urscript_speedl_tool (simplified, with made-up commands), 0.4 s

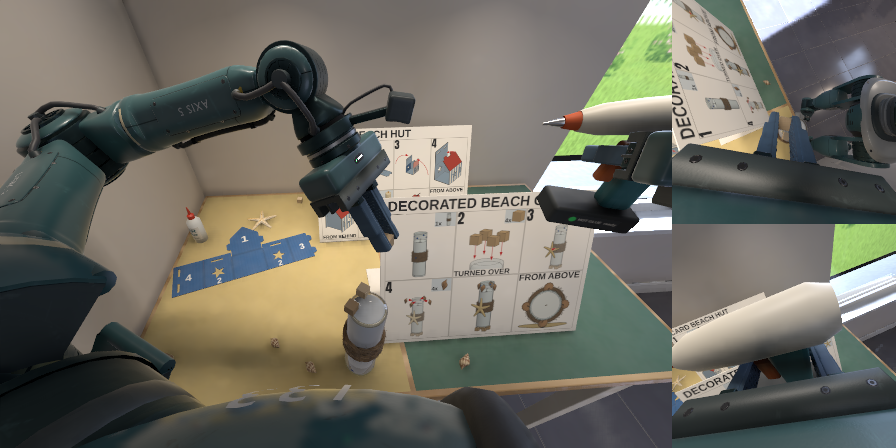R 362 171 307, 17 43 89, 98 0 -19, 55. L 62 249 241, 51 81 -31, -52 0 -86, 15. Base. Camera 563, 0 69 73, 100 0 0

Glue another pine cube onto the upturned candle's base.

right: speedl(in_tool([0.000, 0.000, 0.000, 0.00, 0.00, 0.00]), a=5)
right: rq_move(133)
left: speedl(in_tool([-0.111, 0.033, 0.111, -0.06, -0.40, 0.09]), a=5)
left: rq_move(227)
set_base([0.000, 0.000, 0.000])
